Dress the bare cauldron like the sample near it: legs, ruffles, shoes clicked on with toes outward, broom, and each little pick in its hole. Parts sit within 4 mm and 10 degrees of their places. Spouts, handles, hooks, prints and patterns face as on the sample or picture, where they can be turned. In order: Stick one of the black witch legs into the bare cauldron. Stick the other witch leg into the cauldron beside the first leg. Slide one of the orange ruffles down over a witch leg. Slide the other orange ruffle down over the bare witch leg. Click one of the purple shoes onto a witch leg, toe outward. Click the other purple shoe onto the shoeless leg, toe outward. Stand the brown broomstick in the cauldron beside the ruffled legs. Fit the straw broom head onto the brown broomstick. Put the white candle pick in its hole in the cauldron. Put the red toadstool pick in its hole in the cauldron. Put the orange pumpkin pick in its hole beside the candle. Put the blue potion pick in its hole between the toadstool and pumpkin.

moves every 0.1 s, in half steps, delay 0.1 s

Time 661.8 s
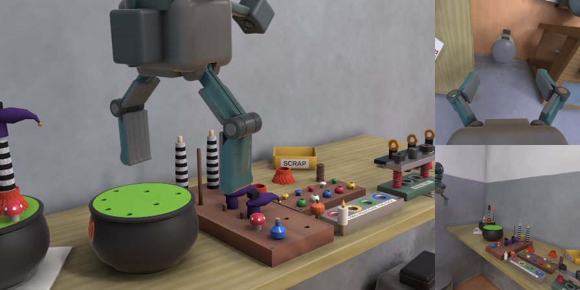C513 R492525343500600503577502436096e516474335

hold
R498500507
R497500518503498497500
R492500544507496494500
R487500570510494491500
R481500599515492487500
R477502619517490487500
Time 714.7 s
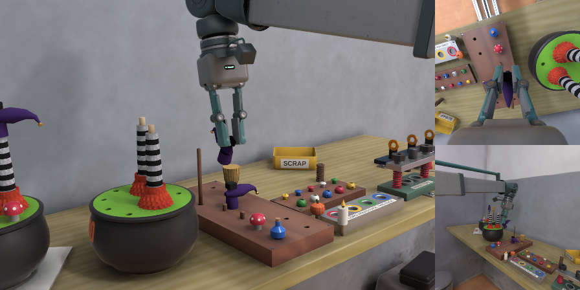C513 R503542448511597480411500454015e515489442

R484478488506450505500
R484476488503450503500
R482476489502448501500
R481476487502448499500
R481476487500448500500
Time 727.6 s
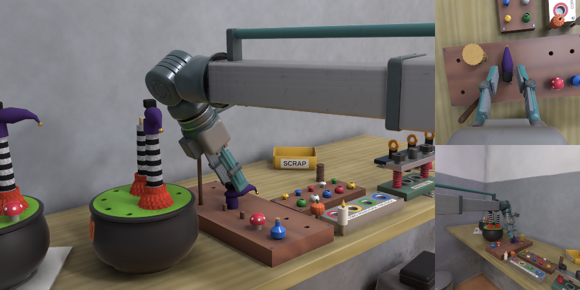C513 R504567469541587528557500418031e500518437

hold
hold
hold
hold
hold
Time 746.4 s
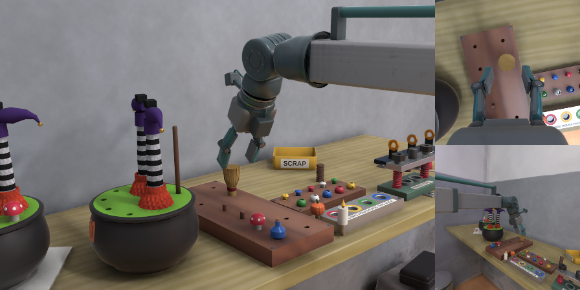C513 R506562482476587544588500548051e536513438

R483554528
R488544522
R490534515
hold
R497510505
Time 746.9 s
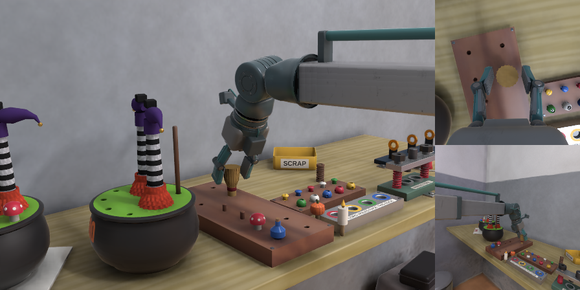C513 R504570486476587544588500548052e534520442

hold
R500502500500500500460
R500500500500500500460
R500500500500500500460
R500500500500500500460
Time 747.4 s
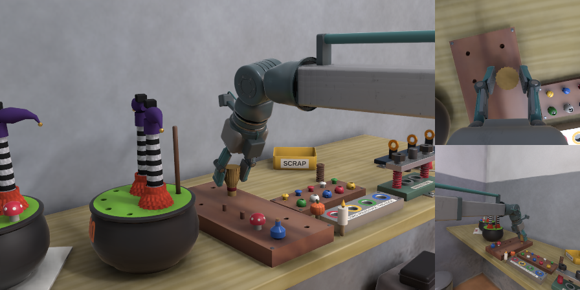C513 R504571486476587544588500548031e534521443

R500500500500500500469
hold
hold
hold
R500488500
R500474500
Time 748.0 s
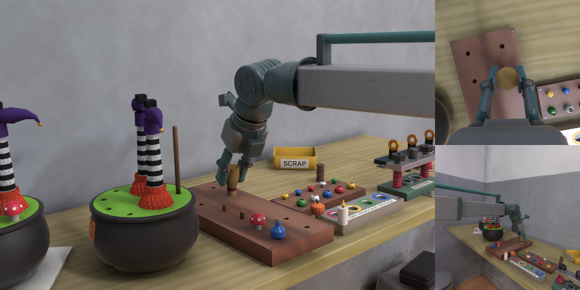C513 R504571486476587544588500548030e534520443

R499452498500504500500
R496432495500510500500
R489412483500518500500
R480396466500526500500
R468392447500530500500
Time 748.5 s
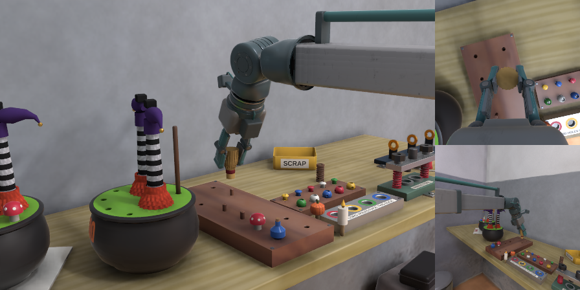C513 R502558484480587545591500541030e531509440

R459392433500530500500
R451400421500528500500
R447406413500526500500
R443412406500524500500
R442418402500524500500
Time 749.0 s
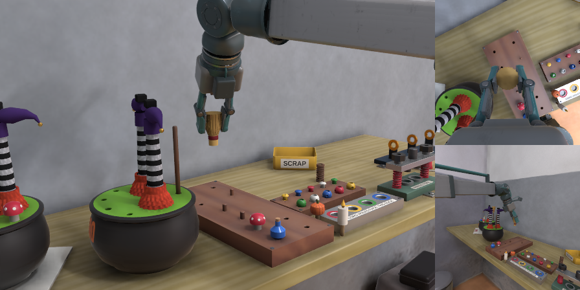C513 R493538469488587548597500523030e518491425

R443422398502524499500
R446428395500526500500
R454438393500526500500
R464452398500528500500
R477468415500524500500
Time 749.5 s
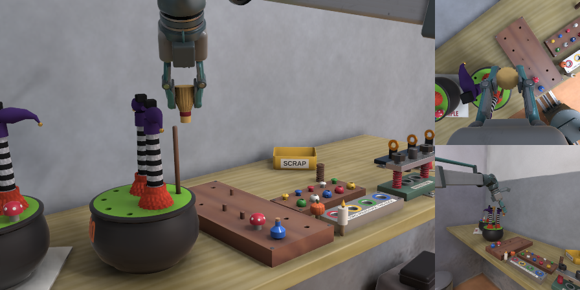C513 R483524448497587550600500506030e505479406

R486482438500518500500
R494492464500512500500
hold
hold
R499500498
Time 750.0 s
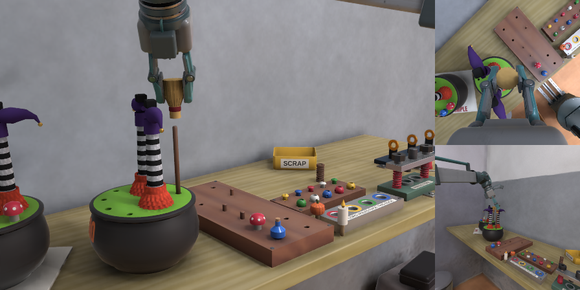C513 R482522440501587550600500497030e502477399

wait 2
R499508498
R499516498
R499524498
R499528498
R500530500
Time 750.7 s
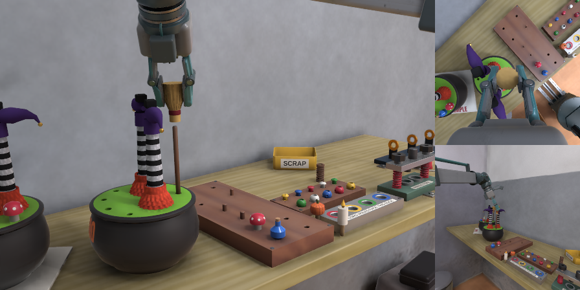C513 R482524440501587550600500497030e502480398

R500530500
R500528500
R500530500
R501530502
R501530502
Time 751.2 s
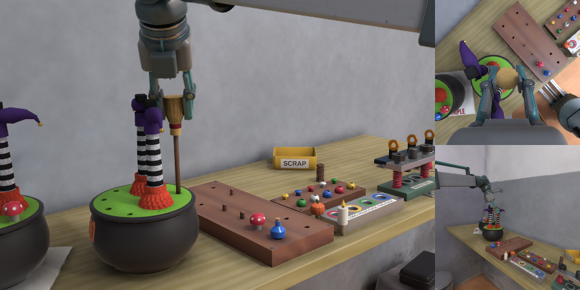C513 R482529440501586550600500497030e502484398

R501528502
R499532502
hold
hold
hold
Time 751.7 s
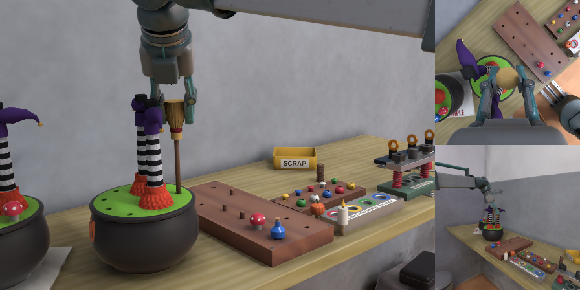C513 R482530440501586551600501496030e502486398

hold
hold
R499522502
R499514502
R498508501
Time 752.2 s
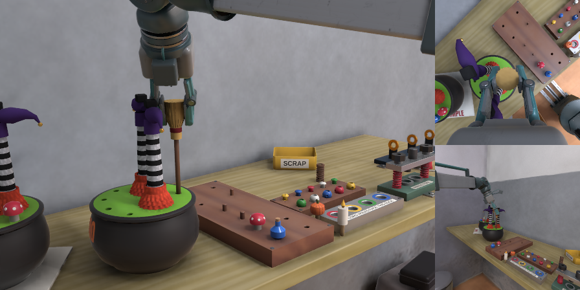C513 R482531440501586551600501497030e502486398

R498502501
R500500500
R500500500498500499516
hold
hold
